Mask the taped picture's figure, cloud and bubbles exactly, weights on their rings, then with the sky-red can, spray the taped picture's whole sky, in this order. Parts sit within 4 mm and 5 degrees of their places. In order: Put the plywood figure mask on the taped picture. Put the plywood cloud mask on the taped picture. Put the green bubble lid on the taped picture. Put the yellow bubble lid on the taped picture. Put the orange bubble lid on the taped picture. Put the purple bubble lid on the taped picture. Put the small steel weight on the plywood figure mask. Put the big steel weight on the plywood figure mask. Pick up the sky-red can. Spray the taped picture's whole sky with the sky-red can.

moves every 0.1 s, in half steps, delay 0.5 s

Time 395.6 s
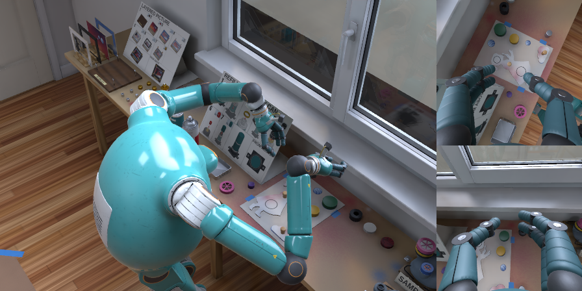C543 R589814561563552557567500426031t500476646i512523646m488523647e543827468 L544828603540588474451497413048t500533645i512469647m488468646e481816665

L436498587496474500500
L436500587496474500500
L433502587497474499500
L433504585500472500500e386502500
L433506585500472500500e396514489
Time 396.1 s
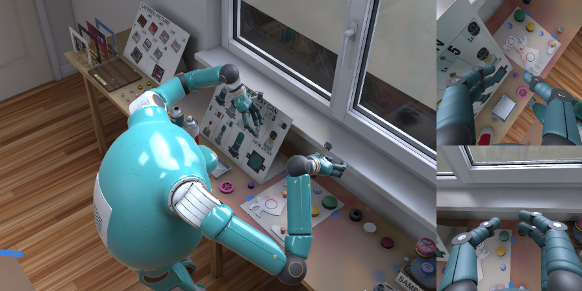C543 R589814561563552557567500426031t500476646i512523646m488523647e543827468 L526824626543588478471490405048t500533645i512469647m488468646e457814679

L432508583499472498500e403524479
L431508581501472497500e410532471
L426508581501470497500e417536463
L425510579502468499500e422534460
L425516578504468498500e413514459
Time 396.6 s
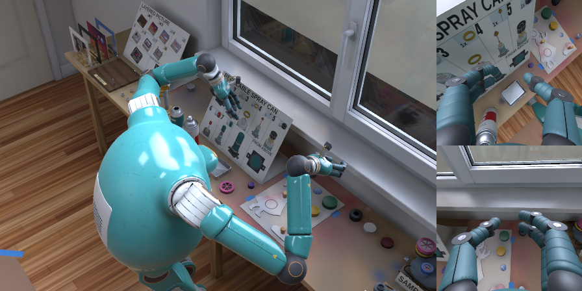C543 R589814561563552558567500426031t500476646i512523646m488523647e543827468 L509824650548587487495488401048t500533645i512469647m488468646e426813684

L423516574504470498500e415512455
L421518570504468498500e428524449
L418520569505468497500
L417522566506468499500
L415524562506468499500
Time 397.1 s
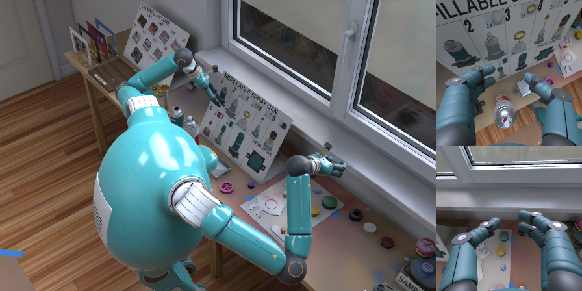C543 R589814561563552557567500426031t500476646i512523646m488523647e543827468 L489826671552585500521488403048t500533645i512469647m488468646e402821675

L415528558508466498500
L416530555508466498500
L414532552509468500500
L412536548509468500500
L410540544511466499500
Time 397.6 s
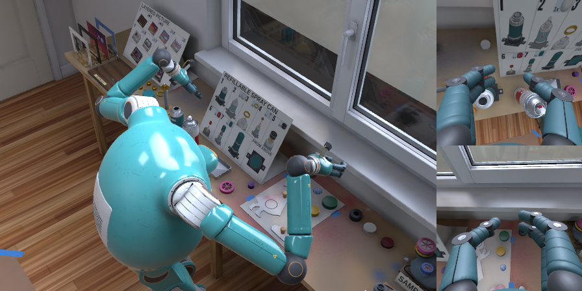C543 R589814561563552557567500426031t500476646i512523646m488523647e543827468 L467832691551584519548491413048t500533645i512468647m488468646e383827661

L411542542512468501500
L414544538513470503500
L416548537513468503500
L420550533513468505500
L427550527514470506500
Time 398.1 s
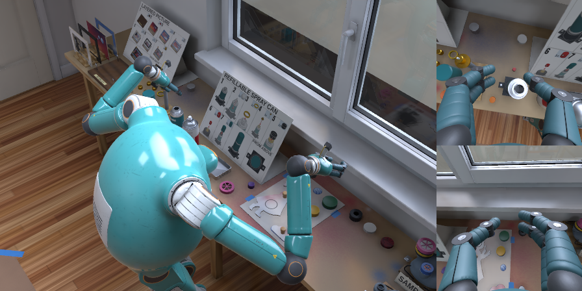C543 R589814561563552557567500426031t500476646i512523646m488523647e543827468 L444841705543581540572496431048t500533645i512468647m488468646e372834644

L425554524516470505500
L423558525517472507500
L423560525515474508500
L432556520512478507500
L445548516509484505500
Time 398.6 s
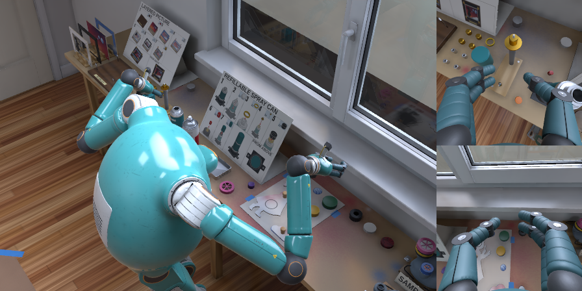C543 R589814561563552557567500426031t500476646i512523646m488523647e543827468 L420853715527576559589505454048t500533645i512468647m488468646e369841626

L459536511506488504500
L474520506504492504500
L487512504504496503500
L495504503
L498502501500498500500
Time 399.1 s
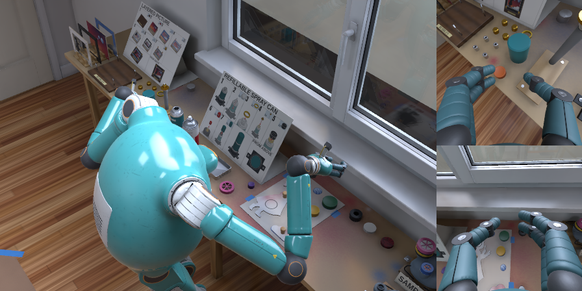C543 R589814561563552557567500426031t500476646i512523646m488523647e543827468 L400868722507569572596515477048t500533645i512468647m488468646e373849612

hold
hold
hold
L500506509
L500514518
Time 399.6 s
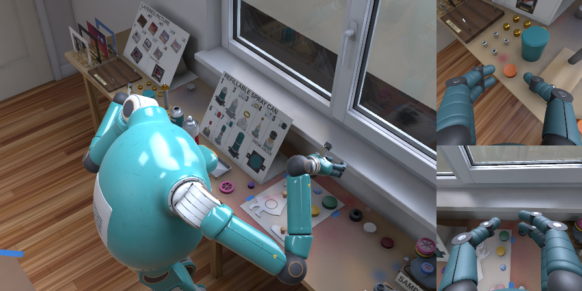C543 R589814561563552557567500426031t500476646i512523646m488523647e543827468 L395873723502566575597517482048t500533645i512468647m488468646e375851609

L502522530
L503528537
L502530530
L501528520
L502526513
L502524508
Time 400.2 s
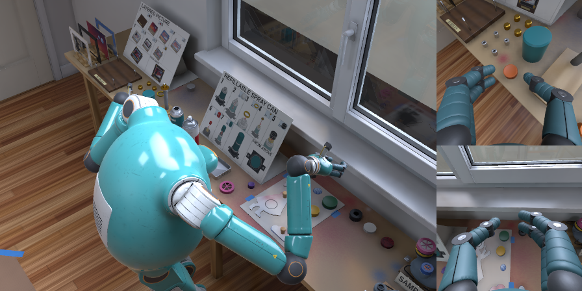C543 R589814561563552557567500426031t500476646i512523646m488523647e543827468 L395874725502567575597517482048t500533645i512468647m488468646e376852611

L500518504t500497500i500503500m500503500
L499512503t500498500i500501500m500502500
L500506500t500497500i500503500m500502500
Lt500499500i500501500
Li500499500
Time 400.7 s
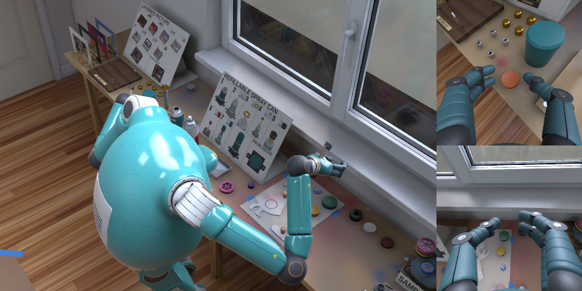C543 R589814561563552557567500426031t500476646i512523646m488523647e543827468 L396881732502567575597517482048t500533645i512468647m488468646e379854616

Lt500501500i500499500
Lt500496500i500504500m500504500
Lt500492500i500507500m500507500
Lt500497500i500503500m500502500
Lt500498500i500503500m500502500
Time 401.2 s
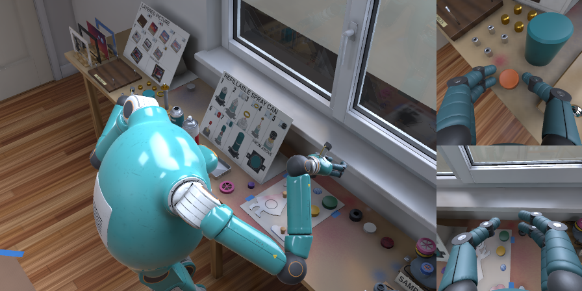C543 R589814561563552557567500426031t500476646i512523646m488523647e543827468 L396884732502567575597517482043t500531645i512471647m488470646e380854616

Lt500495500i500505500m500505500
Lt500495500m500505500
Lt500499500i500501500m500501500
Lt500498499i500501499m500503499
Lt500494498i500503499m500506498
Lt500492497i500505498m500507498
hold
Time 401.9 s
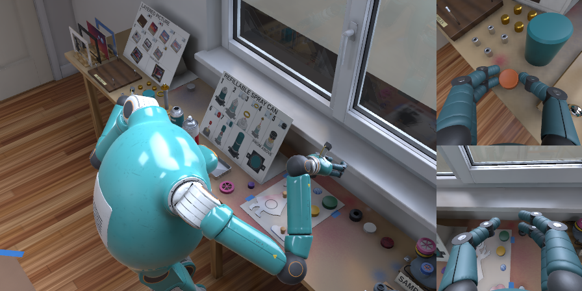C543 R589814561563552557567500426031t500476646i512523646m488523647e543827468 L396884732502567575597517482031t500524646i512478647m488475647e380854616

Lt500492498i500504499m500509498
Li500502500
Lt500494498
Lt500494498i500501500m500511497
L500498500
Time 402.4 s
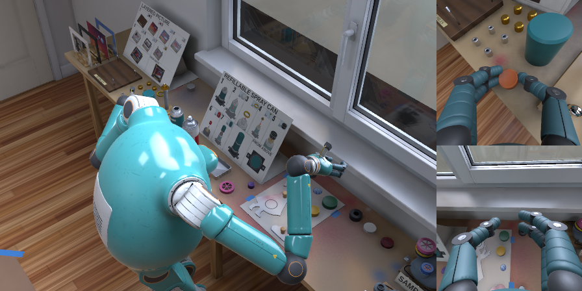C543 R589814561563552557567500426031t500476646i512523646m488523647e543827468 L396884732502567575597517482027t500522645i512482645m488475647e380854616

L499486498
L501472497500502500500
L508456494499504498500e478484504
L518444487496506497500
L540434478495512494500
L557430472494516492500
L566430467491518491500
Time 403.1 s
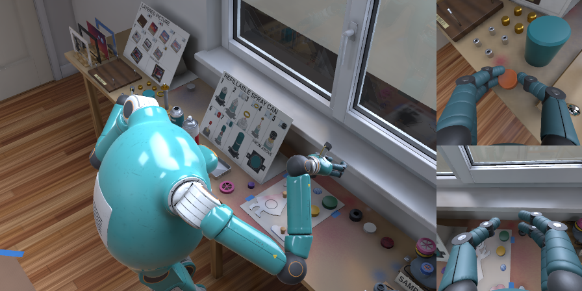C543 R589814561563552557567500426031t500476646i512523646m488523647e543827468 L396882732502567575597517482025t500521645i512485645m488475647e380854616

L570428465490520489500
L573428466490520489500
L573430466491520491500
L574432465491520491500e489472546
L577434466490522489500
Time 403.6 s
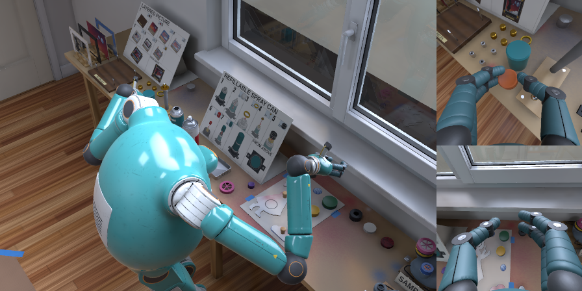C543 R589814561563552557567500426031t500476646i512523646m488523647e543827468 L405866727512569571595512472025t500521645i512485645m488475647e374850618

L577434466490520489500
L579436465491520491500
L582440466491520491500
L583444465491518491500
L585446465492518493500
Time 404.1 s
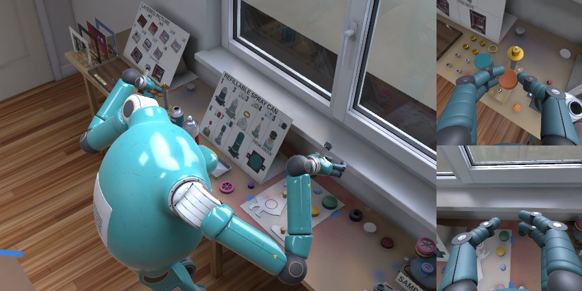C543 R589814561563552557567500426031t500476646i512523646m488523647e543827468 L426847717531573561589500455025t500521645i512485645m488475647e371843627

L587448464492518493500
L589454463492516493500
L590458462492516493500
L591464459495516494500
L593468458496514496500
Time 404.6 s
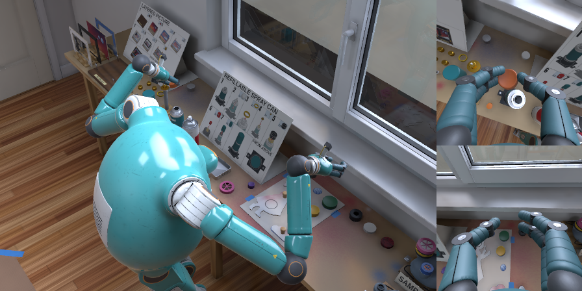C543 R589814561563552557567500426031t500476646i512523646m488523647e543827468 L448831708547574548579489440025t500521645i512485645m488475647e375837644

L593472454496514496500
L592474452496516496500
L590476447496518496500
L588478443496518497500
L586478440498518496500
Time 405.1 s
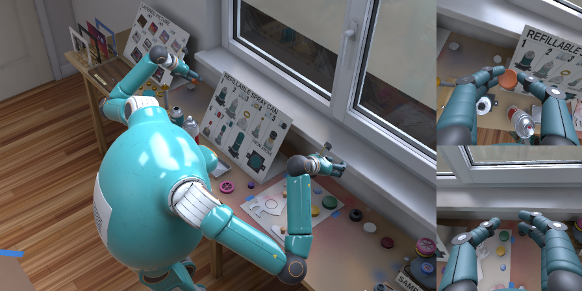C543 R589814561563552557567500426031t500476646i512523646m488523647e543827468 L473819697557574536569481430025t500521645i512485645m488475647e386830662

L583478434498518496500
L579480430498520496500
L575482427501522497500
L573482422502522499500
L571484418504520500500
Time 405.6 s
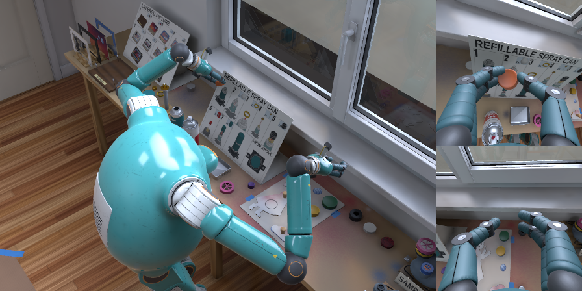C543 R589814561563552557567500426031t500476646i512523646m488523647e543827468 L497812682563574525558477422025t500521645i512485645m488475647e402819676

L569488414504520500500
L565490410507522501500
L562492409509520500500
L558496406510520502500
L557500403513518503500
